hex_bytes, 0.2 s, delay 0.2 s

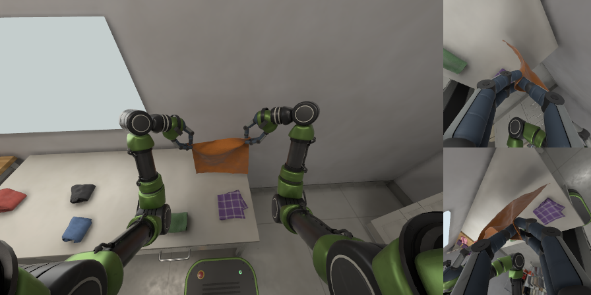R 112 460 449, -45 89 6, 73 41 -55, 0, tips 0 -7 146, 12 5 147, -12 4 147. L -139 480 436, 31 94 14, 64 -31 70, 0, tips 0 8 146, 12 -1 147, -12 -2 147. Base. Head -3 49. Camera 1600, 0 75 66, 100 0 0

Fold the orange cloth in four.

7FD80682D80A80A818FFF8008008008008008008008008008177FD7F18128207F5FEC800800800800800800800800800800800800800800
